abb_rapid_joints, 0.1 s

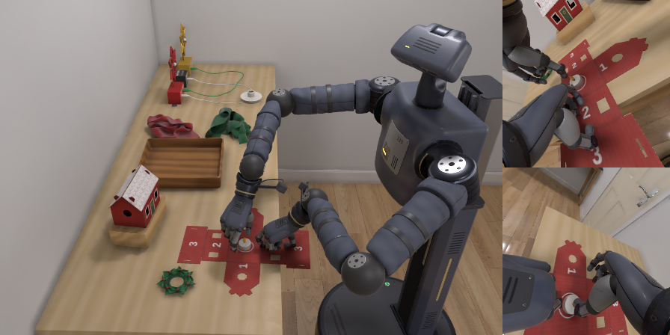R joints 83 17 -96 84 74 -47 18, 567 66 58, -1 -1 -100, 58 82 -2, 42, tips 15 7 121, 15 84 118, 6 43 74, -10 40 66, -21 39 59. L joints 68 32 -96 119 29 -80 87, 460 48 -2, -2 0 -100, -99 12 2, 27, tips 16 -17 106, 16 -76 107, 6 -43 75, -10 -40 67, -21 -39 60. Torso joints 643. Base. Camera 679 1046 1022, -12 -81 -58, -99 15 -1
T_ROB_R: MoveAbsJ [83.2,16.9,-96.1,83.9,74.0,-46.6,17.8], vmax, fine, tool0;
T_ROB_R: g_MoveTo 41.6;
T_ROB_R: Set_thumb [15.4,7.1,120.5];
T_ROB_R: Set_index [15.5,83.9,117.7];
T_ROB_R: Set_middle [5.9,43.4,74.2];
T_ROB_R: Set_ring [-9.8,40.3,65.9];
T_ROB_R: Set_little [-21.1,39.4,59.4];
T_ROB_L: MoveAbsJ [68.5,32.2,-95.9,118.8,29.4,-80.0,87.1], vmax, fine, tool0;
T_ROB_L: g_MoveTo 27.3;
T_ROB_L: Set_thumb [16.5,-17.2,106.5];
T_ROB_L: Set_index [16.2,-75.6,107.4];
T_ROB_L: Set_middle [6.0,-43.3,74.6];
T_ROB_L: Set_ring [-9.7,-40.1,66.6];
T_ROB_L: Set_little [-21.5,-39.1,60.1];
Set_torso [642.6];
Set_base [0.0,0.0,0.0];

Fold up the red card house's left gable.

T_ROB_R: MoveAbsJ [82.8,13.0,-95.7,78.7,74.9,-47.4,17.0], vmax, fine, tool0;
T_ROB_R: g_MoveTo 29.6;
T_ROB_R: Set_thumb [15.8,14.4,108.4];
T_ROB_R: Set_index [16.4,77.2,107.3];
T_ROB_R: Set_middle [5.9,43.2,74.5];
T_ROB_R: Set_ring [-9.9,40.0,65.8];
T_ROB_R: Set_little [-21.0,38.9,59.8];
T_ROB_L: MoveAbsJ [68.1,31.8,-96.3,117.4,30.4,-79.4,86.4], vmax, fine, tool0;
T_ROB_L: g_MoveTo 32.6;
T_ROB_L: Set_thumb [15.8,-17.6,106.5];
T_ROB_L: Set_index [14.2,-86.6,112.4];
T_ROB_L: Set_middle [6.0,-43.3,73.9];
T_ROB_L: Set_ring [-9.8,-40.0,66.0];
T_ROB_L: Set_little [-21.3,-39.1,59.6];
Set_base [0.1,0.0,0.0];
